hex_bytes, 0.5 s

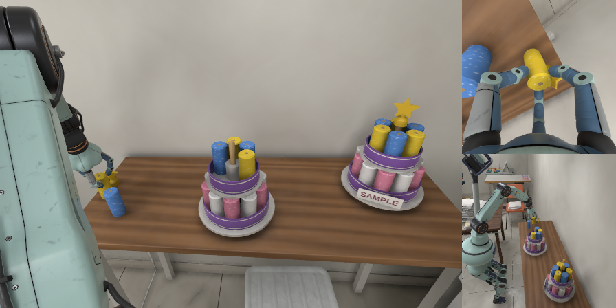R -457 475 626, -7 96 29, -33 -29 90, 38, tips 0 -27 146, 23 13 146, -23 13 146. Base. Camera 559, -4 55 84, 100 7 0

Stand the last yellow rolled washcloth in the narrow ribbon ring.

68B7BD5868217BE90AD838008427ED7CB7EC7EA82F7DF7E9800800800
